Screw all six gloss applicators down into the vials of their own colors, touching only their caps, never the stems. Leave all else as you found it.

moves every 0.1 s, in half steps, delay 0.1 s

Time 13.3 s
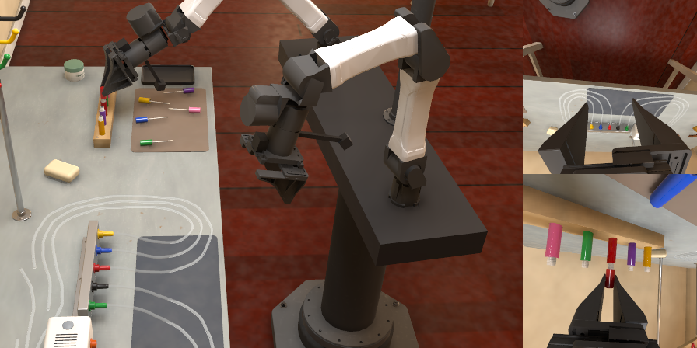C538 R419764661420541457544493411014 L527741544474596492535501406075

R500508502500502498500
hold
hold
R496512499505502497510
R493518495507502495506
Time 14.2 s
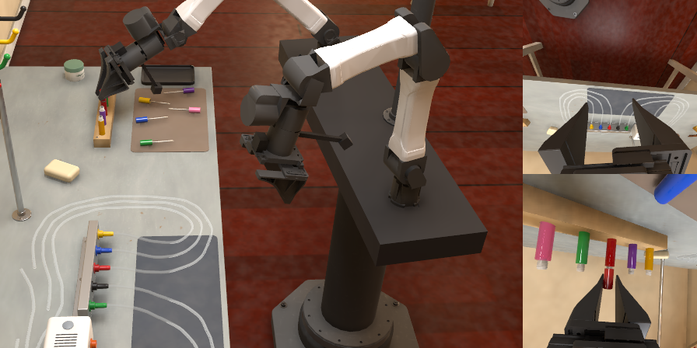C538 R416765659419541458544494410021 L527741544474596492535501406075

R521494471497498504500
R530498479496492501500
R525510498497488495500
R513520517498484489500
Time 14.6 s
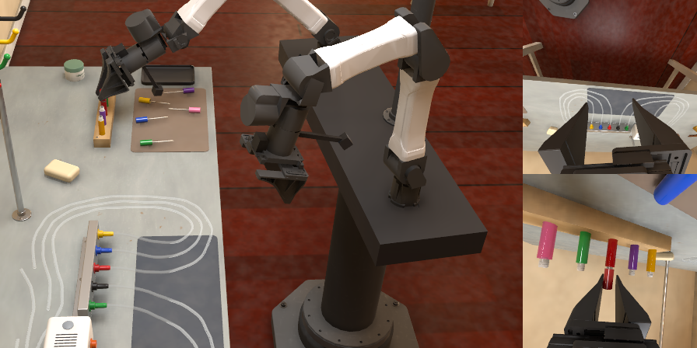C538 R417765659417540462540496409021 L527741544474596492535501406075

R500522535
R489522549502490490500
R482520533503496492500
R473520524505504493500
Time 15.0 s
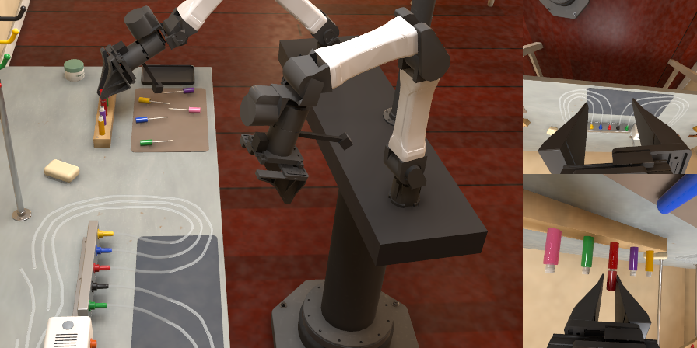C538 R417766662421541455546492412021 L527741544474596492535501406075

R461518515507510495500
R454514510
R463510502506516499500
R477506492
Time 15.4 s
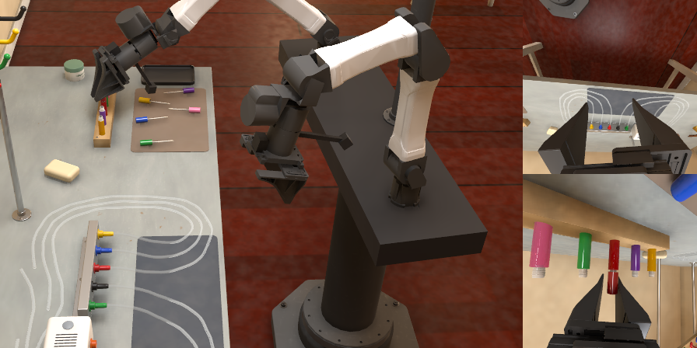C538 R413766660423542452548490413021 L527741544474596492535501406075

R497498471505516505500
R515488452503512507500
R524486456499508506500
R525484472497504506500
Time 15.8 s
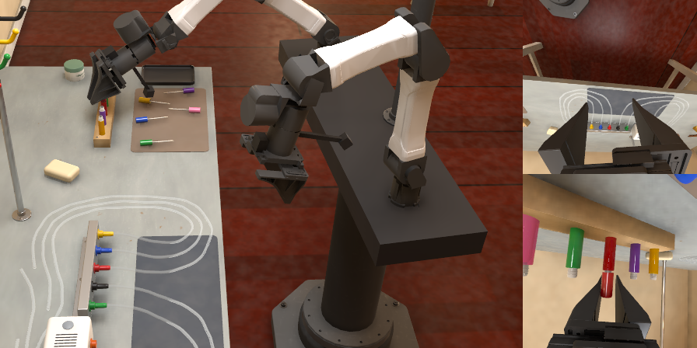C538 R412766656419541459543494410021 L527741544474596492535501406075

R538486478493494503500
R548488482492486501500
R547488486492482501500
R540492493494480499500
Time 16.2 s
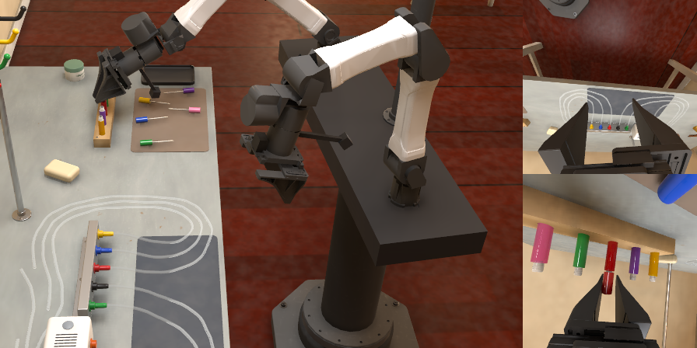C538 R416766658417541463539497408021 L527741544474596492535501406075

R520500514495480495500
R500510536495482493500
R486512542497486491500
R479512537501494492500
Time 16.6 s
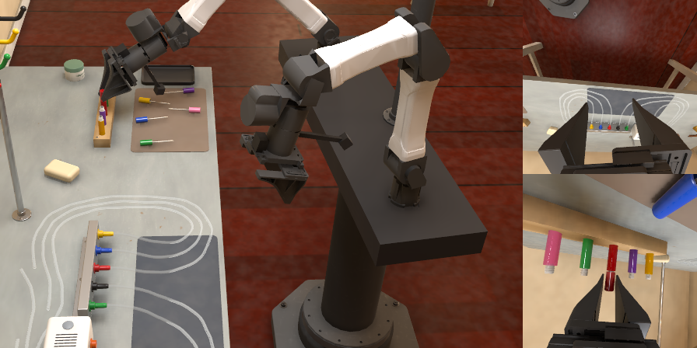C538 R418767662419541458544494410021 L527741544474596492535501406075

R470512519503502494500
R457510511505510497500
R450510505506514501500
R451506501506516503500
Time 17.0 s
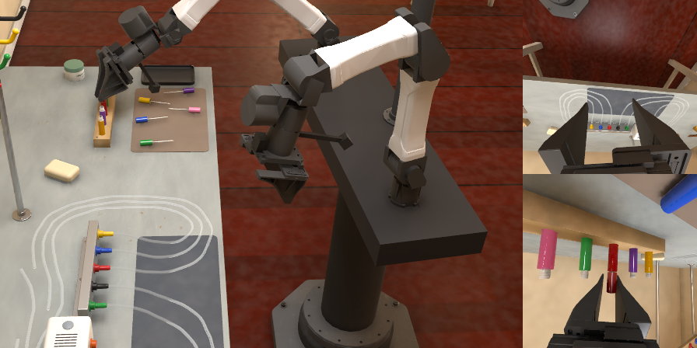C538 R415767661423543453548490413021 L527741544474596492535501406075

R473496483505518507500
R497486463503516509500
R515482452501512508500
R520482457499506508500
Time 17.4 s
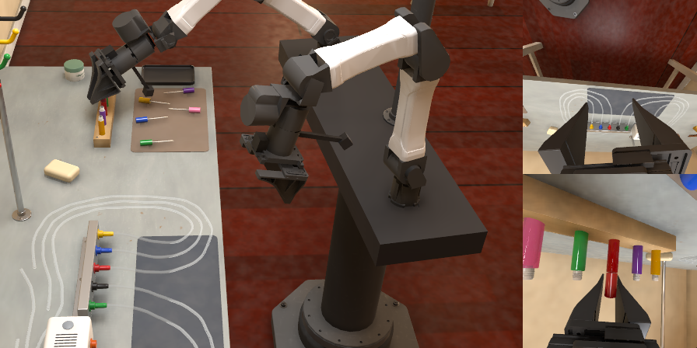C538 R412767656420542456545493411021 L527741544474596492535501406075

R528480470495500505500
R537480476493492505500
R548482482491486503500
R551486485492484501500
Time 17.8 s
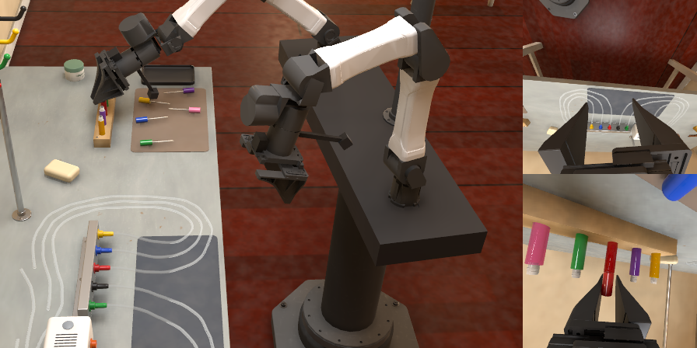C538 R414767657417541463539497408021 L527741544474596492535501406075

R544498494493482495500
R530510501496482491500
R517516507496484489500
R508516510
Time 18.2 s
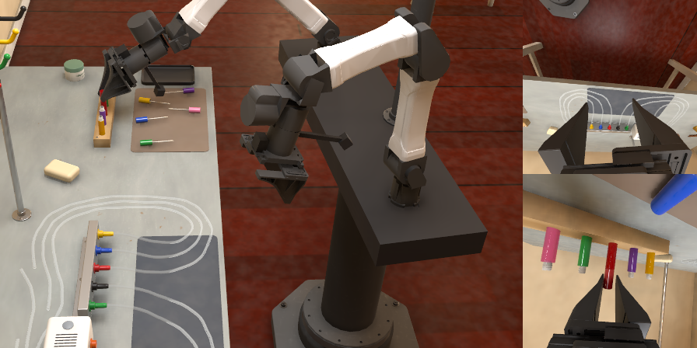C538 R418766660417540461541496409021 L527741544474596492535501406075

R506514509
hold
hold
hold
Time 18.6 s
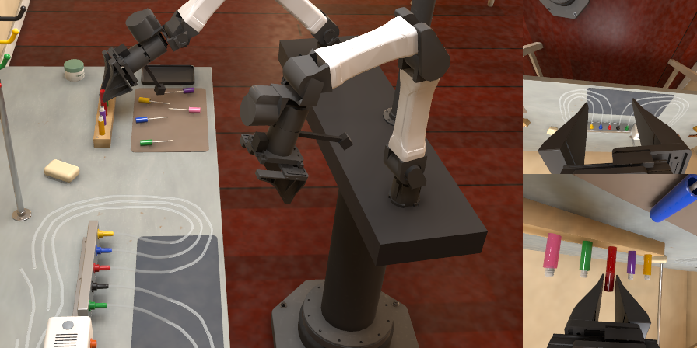C538 R419767661420542457544494411020 L527741544474596492535501406075

R502504498502498498491
R500502502500502500500
R495500505498514500500
R490498510496528501495
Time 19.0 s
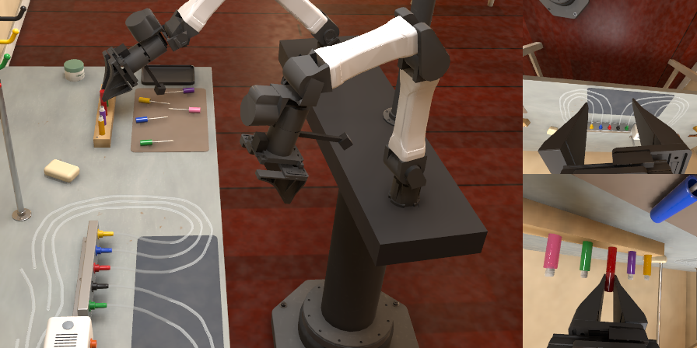C538 R419767661420542457545494411014 L527741544474596492535501406075

R491504519498546500500
R493510525499564496500
R499512528499576496500
R503514531499584494500
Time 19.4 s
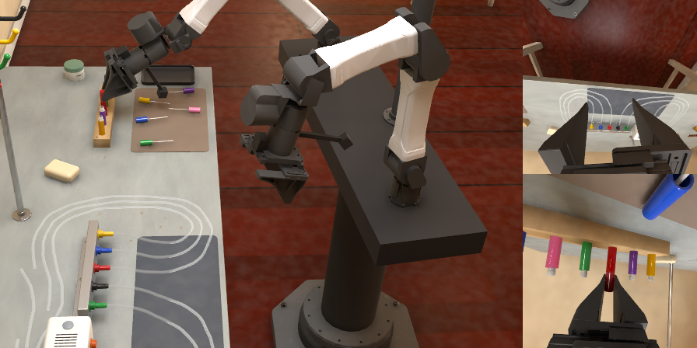C538 R418768661415543470531494405015 L527741544474596492535501406075

R507516532501588494500
R510518532501590494500
R514518533503590494500
R520520534503588492500
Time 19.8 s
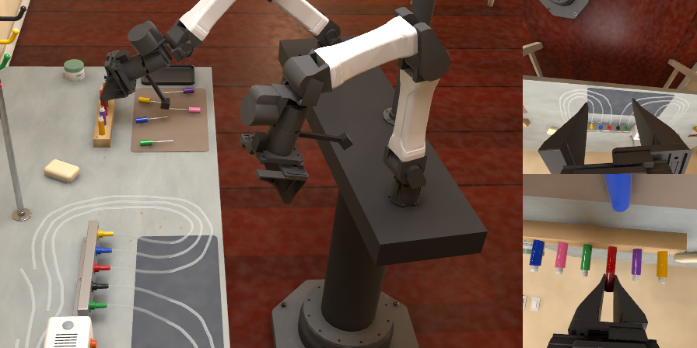C538 R418768661410543500496493400015 L527741544474596492535501406075

R521520532505584493500
R522520526503578492500
R519518520503566494500
R516514513503554496500
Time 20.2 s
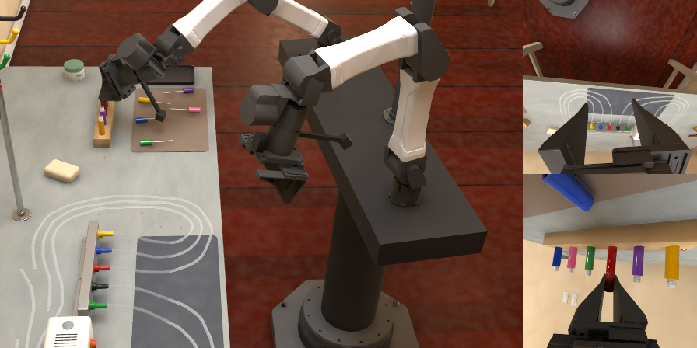C538 R417768662416544531462493408015 L527741544474596492535501406075

R513510508500538498500
R512506502500526500500
R510506500
hold
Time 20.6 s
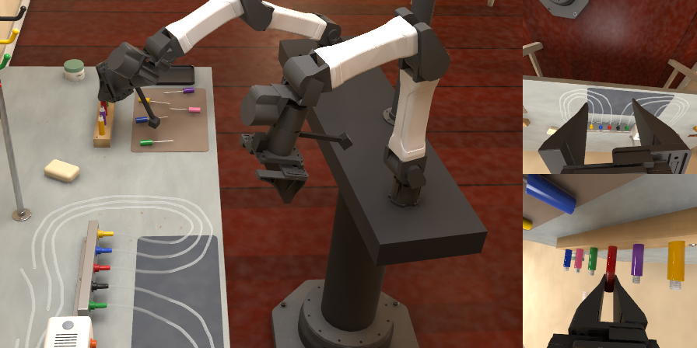C538 R417768662422543546446492416014 L527741544474596492535501406075

hold
R508506499500502498518
R508504499
R517494495502502498500
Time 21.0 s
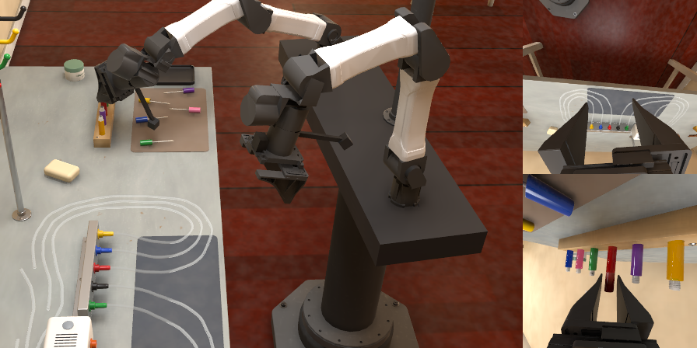C538 R418768662423543547445492417032 L527741544474596492535501406075

R528486493503500496500
R546482484500496490500
R558484484498490479500
R557502508497480459500
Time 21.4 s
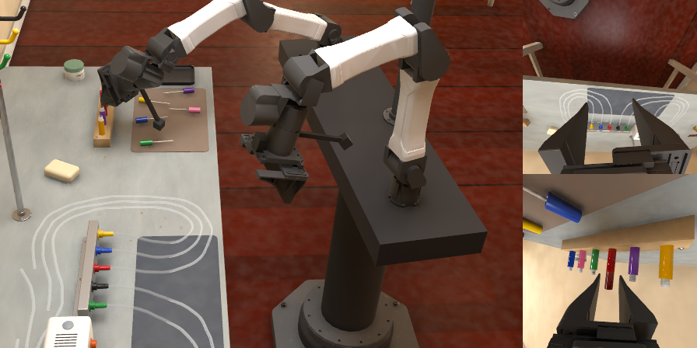C538 R421767660424545546445494416032 L527741544474596492535501406075

R556526537495470436500
R560546564490460417500
R566556583482454405500
R582558586473450404500
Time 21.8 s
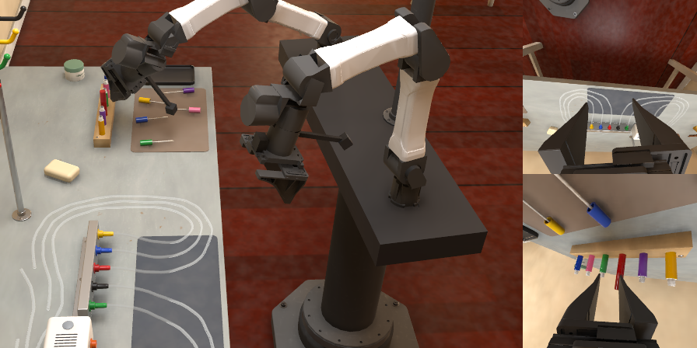C538 R426768667432563538453503412032 L527741544474596492535501406075

R591556579464452406500
R591550569460458418500
R582540555459466432500
R566526538466474451500
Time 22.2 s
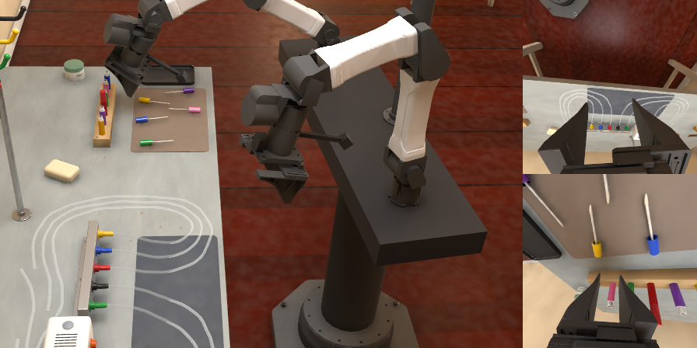C538 R435776682458589518470505405032 L527741544474596492535501406075

R548512525475484467500
R530502512483488481500
R518496501
hold
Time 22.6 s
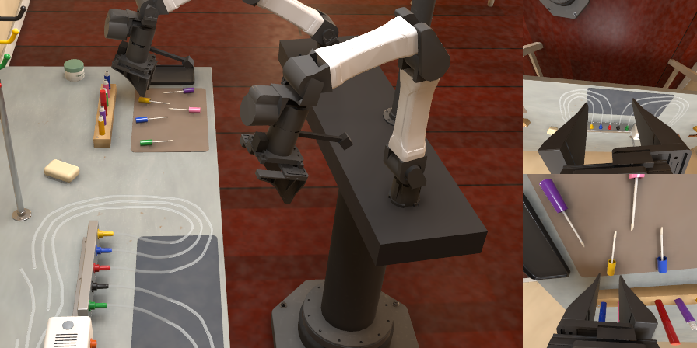C538 R441779687473596505476498403032 L527741544474596492535501406075

R509494496496496497500
hold
R503498496
R495508495498498502500
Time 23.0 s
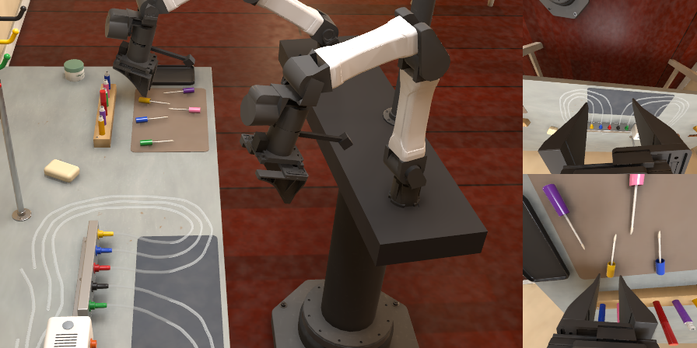C538 R442779687474597503477497403032 L527741544474596492535501406075

R489520494497498504500
R485534493497498506500
R485544493
R489542494
R492532497498498502500
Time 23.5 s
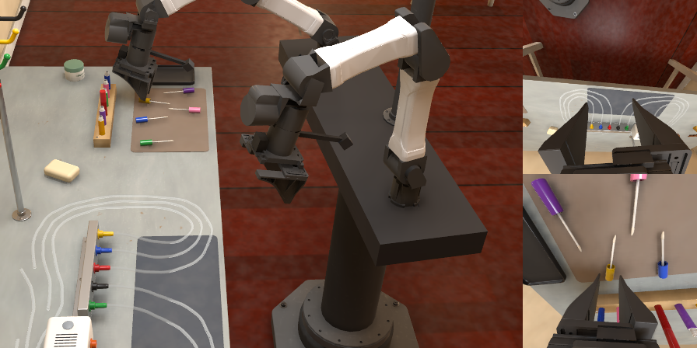C538 R442783687474596503477497403032 L527741544474596492535501406075

R494520497
hold
hold
hold
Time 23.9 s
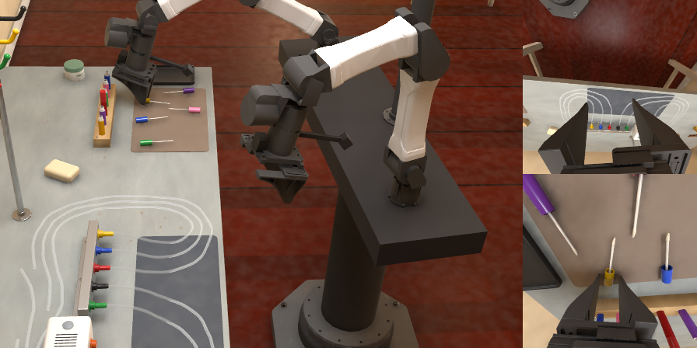C538 R441786686473596503477496403032 L527741544474596492535501406075

R499506496500498500479
hold
hold
hold
hold
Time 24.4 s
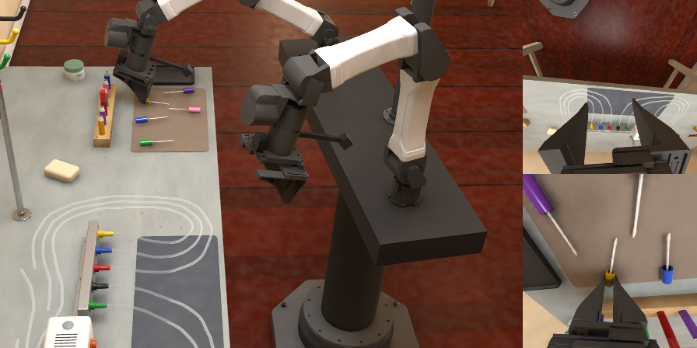C538 R441786686473596503478496403014 L527741544474596492535501406075

R498504500500498500496
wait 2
R504482501500500498500
R510464500501502496500
R516450491501514496500
R529448475501530496500
R550462446501552496500
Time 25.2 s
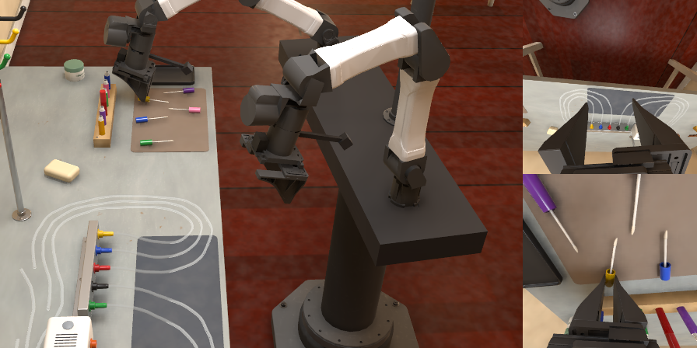C538 R441783686473596503477496403014 L527741544474596492535501406075

R573480420499570496500
R597496402498586498500
R609506391500592502500
R602510396499588508500
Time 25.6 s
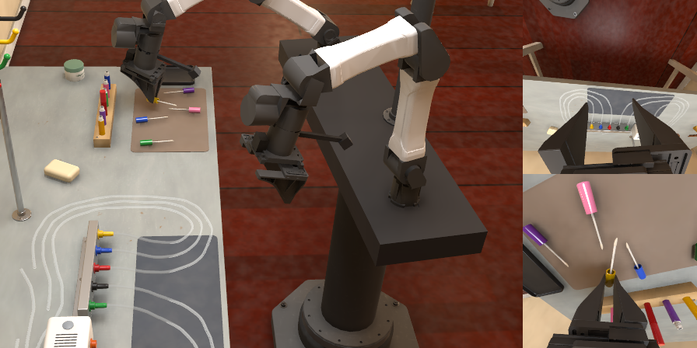C538 R450779675476597508457497410014 L527741544474596492535501406075

R583514409498576512500
R556526439
R526538468500536510500
R506536489501520508500
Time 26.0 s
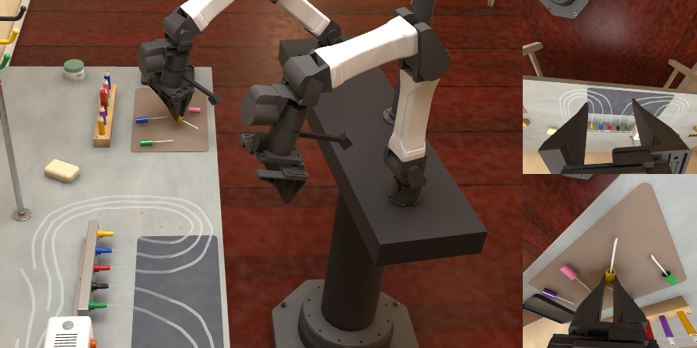C538 R467782660480597516431498428014 L527741544474596492535501406075

R495528495501510506500
hold
hold
hold
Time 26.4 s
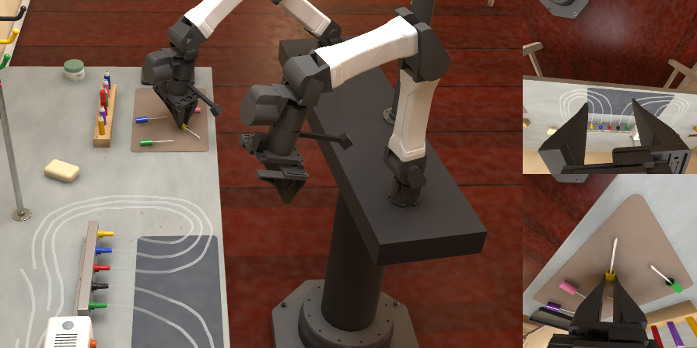C538 R468786659480596517426496433014 L527741544474596492535501406075

R498506500500502500518
R502504498498502498500
R513498496492500486500
R526490492482496474500
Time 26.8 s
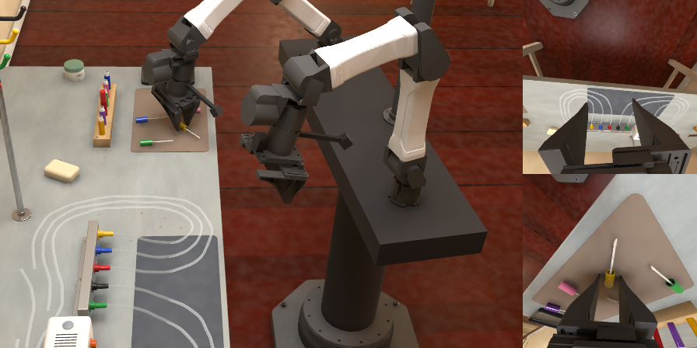C538 R468787659480596517425497433032 L527741544474596492535501406075

R532486490467494458500
R539486489455492445500
R535486488446494438500
R533488488443494435500
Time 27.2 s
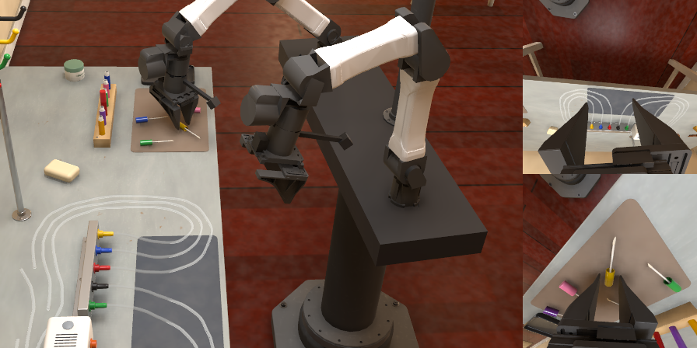C538 R469785659491599507425498434032 L527741544474596492535501406075

R526492488444496439500
R522496492451496446500
R517498495462496461500
R513498496474498473500
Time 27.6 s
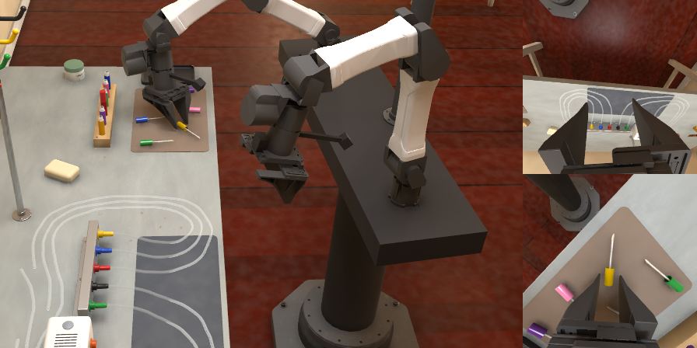C538 R468785658516597483425500434032 L527741544474596492535501406075

R513498496
hold
R509498497
hold
